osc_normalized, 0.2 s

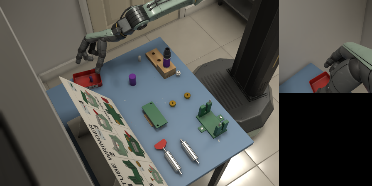R 836 72 109, 55 40 -74, 59 -81 0, 52, tips 19 12 152, 23 104 153, 7 61 124, -13 49 79. Base. Camera 900 868 1036, -17 -53 -83, -93 37 -4

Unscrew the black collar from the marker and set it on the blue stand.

[0.000, 0.000, 0.000, 0.000, 0.000, 0.000, -0.94, 0.000, -0.054, -0.015, 0.018, 0.054, -0.016, 0.010, 0.177, 0.045, 0.000, 0.000, 0.000, 0.000, 0.000, 0.000]
